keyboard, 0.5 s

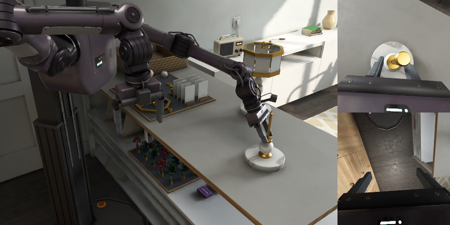R -83 473 808, 0 100 0, 88 0 47, 110. L 386 735 1141, 43 86 -28, -54 -1 -84, 49. Base. Camera 1594, 0 48 88, 100 1 0

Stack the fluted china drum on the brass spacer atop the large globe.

L> a34 r45 w41
